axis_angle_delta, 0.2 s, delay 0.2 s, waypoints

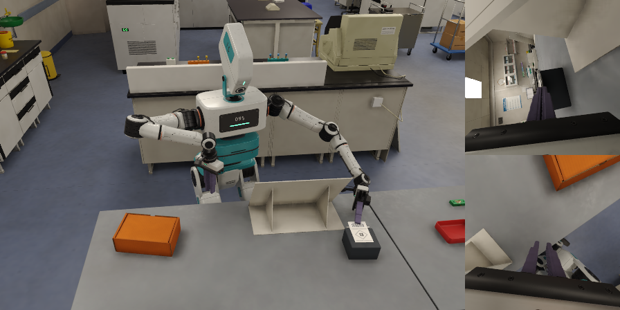R 311 -210 142, 0 0 -100, -87 -49 0, 19. L 687 338 80, 74 -65 -15, -12 10 -99, 1. Base. Camera 1519 -589 1164, -77 31 -55, 37 93 1

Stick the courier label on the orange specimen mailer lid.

right position: 0.0 0.0 0.0; rotation: 0.80 0.26 -0.54 0.2
left position: -0.1 0.1 -0.1; rotation: 0.95 0.28 0.14 0.3; gripper: 0.0
base: 0.0 0.0 0.0
